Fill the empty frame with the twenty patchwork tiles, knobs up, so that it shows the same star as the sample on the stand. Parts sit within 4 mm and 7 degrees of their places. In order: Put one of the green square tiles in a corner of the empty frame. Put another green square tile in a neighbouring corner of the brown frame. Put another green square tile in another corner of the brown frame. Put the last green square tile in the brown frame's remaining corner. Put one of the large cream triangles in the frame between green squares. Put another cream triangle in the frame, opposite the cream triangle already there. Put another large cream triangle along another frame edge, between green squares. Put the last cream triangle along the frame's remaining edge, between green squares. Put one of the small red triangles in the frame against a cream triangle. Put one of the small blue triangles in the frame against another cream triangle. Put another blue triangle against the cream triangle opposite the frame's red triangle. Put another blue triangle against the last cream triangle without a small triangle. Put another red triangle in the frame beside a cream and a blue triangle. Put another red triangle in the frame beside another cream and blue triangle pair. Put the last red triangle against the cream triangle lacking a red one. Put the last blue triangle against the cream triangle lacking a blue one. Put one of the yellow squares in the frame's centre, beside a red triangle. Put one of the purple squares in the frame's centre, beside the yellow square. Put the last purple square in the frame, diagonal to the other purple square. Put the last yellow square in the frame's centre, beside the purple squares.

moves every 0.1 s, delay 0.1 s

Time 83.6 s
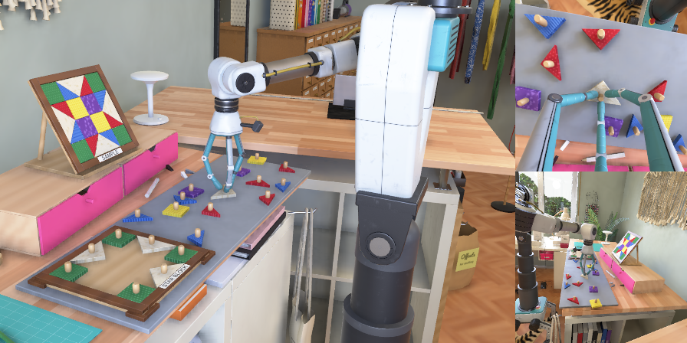C521 R488639578500600500430500429014t500487700i512507699m489506700e578549590

Rt500506498i493496498m508496497
Rt500512496i486492494m515491494
Rt500510497i487493495m513492495
R500501498i489494496m511494496
Rt500507497i491495496m509495496
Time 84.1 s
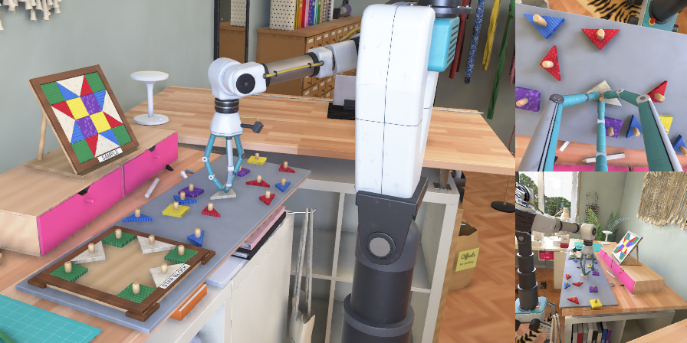C521 R488639578500600500430500429008t500491699i510506699m492505699e578549590

R500500498t500506498i492495497m508495497
R501496498t500505498i493495497
R501490498i492495497
R500479496500499500500t500506498i491495497m509495497
R498471493500498500500
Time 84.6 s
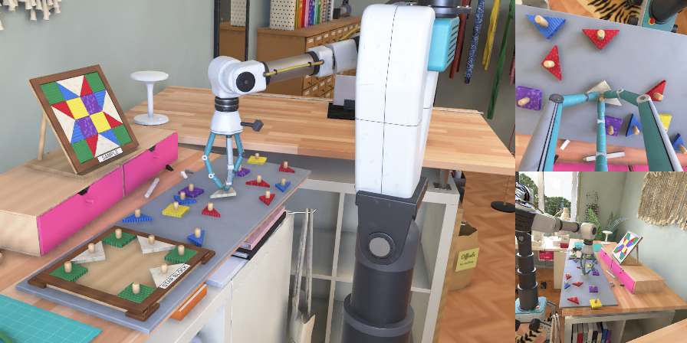C521 R488637578500600500430500429008t500490699i510506699m492505699e578549590

R493471482500494500500t500508498i490494496m510494496
R488477470500489499500
R482487456500483499500t500507498
R478494446500480499500i491495496m509495496
R475499439500477499500t500505498i492496497m508496497e460509494
